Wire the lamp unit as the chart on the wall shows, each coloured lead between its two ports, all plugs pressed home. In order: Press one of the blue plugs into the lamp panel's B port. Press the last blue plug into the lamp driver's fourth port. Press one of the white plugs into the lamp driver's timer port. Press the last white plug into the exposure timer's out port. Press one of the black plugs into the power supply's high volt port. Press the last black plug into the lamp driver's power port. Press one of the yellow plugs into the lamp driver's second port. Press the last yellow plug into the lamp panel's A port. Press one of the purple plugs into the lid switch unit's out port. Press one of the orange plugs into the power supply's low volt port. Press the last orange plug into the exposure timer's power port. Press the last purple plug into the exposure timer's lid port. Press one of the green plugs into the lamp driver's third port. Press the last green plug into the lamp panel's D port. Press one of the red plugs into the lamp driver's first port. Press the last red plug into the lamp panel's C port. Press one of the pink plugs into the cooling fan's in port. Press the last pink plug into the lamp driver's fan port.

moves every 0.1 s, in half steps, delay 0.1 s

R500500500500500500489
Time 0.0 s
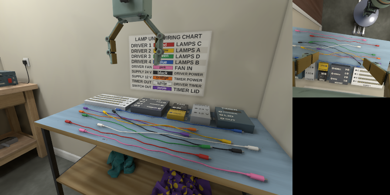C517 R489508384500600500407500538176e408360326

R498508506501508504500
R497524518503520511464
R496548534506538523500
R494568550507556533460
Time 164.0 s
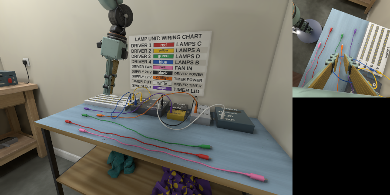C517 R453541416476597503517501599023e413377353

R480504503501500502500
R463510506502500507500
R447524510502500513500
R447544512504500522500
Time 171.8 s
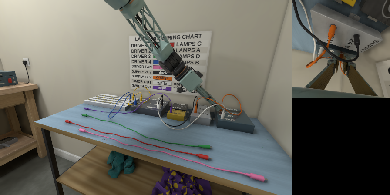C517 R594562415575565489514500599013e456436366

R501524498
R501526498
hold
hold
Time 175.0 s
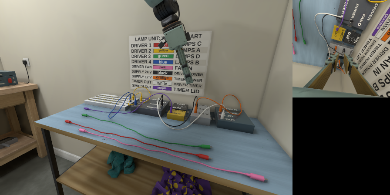C517 R548526420534594502520491598024e435393352

R368504518510504538500
R366506517510504538500
R366506517509502540500
R366506515509502540500
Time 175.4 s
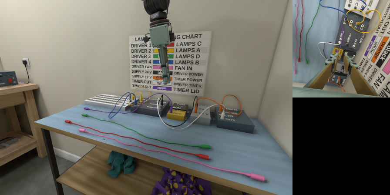C517 R520527423513599508524489596024e428386350

R368506518509502540500
R366508517510502538500
R368508518510502538500
R368508518508502538500
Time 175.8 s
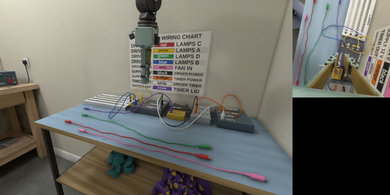C517 R493529427491599515529489595024e424382349

R368508518507502540500
R368510518508502538500
R370514516510502538500
R368518518509502540500
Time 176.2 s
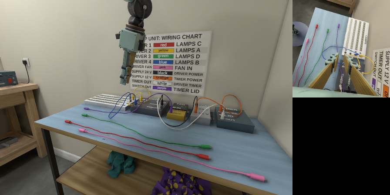C517 R466531430470593520533491594024e421380351

R377538516509502540500
R387560515509502542500
R405584512509502542500
R426602510509502542500
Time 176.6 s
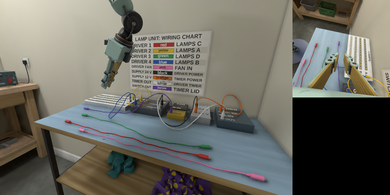C517 R441540433448582525537495593024e425388357

R446610507508502538500
R463604504508502531500
R476578503506502523500
R485556502504502514500
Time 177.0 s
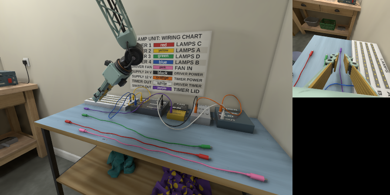C517 R430561435431567528538500592024e439409366

R492530500502502507500
R496512499
hold
hold
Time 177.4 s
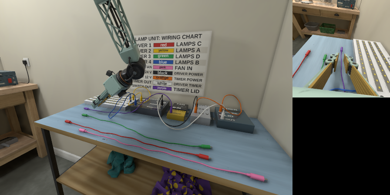C517 R429567435428563530539501592024e441414367

R488502505
R471504512502498501500
R453506520
R443508523
